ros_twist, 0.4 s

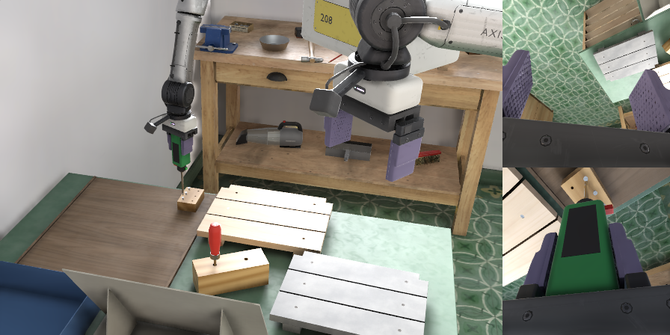R 165 -566 223, 0 0 -100, 25 -97 0, 42. L 461 410 733, 0 0 -100, 0 -100 0, 94. Base. Camera 979 855 1088, -53 -69 -50, -80 60 2

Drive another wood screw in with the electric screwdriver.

right_twist: {linear: {x: 0.001, y: 0.004, z: -0.027}, angular: {x: 0.00, y: 0.00, z: 0.00}}
right_gripper: {position: 0.032}
left_twist: {linear: {x: 0.000, y: 0.000, z: 0.000}, angular: {x: 0.00, y: 0.00, z: 0.00}}
left_gripper: {position: 0.094}
cmd_vel: {linear: {x: 0.000, y: 0.000}, angular: {z: 0.000}}
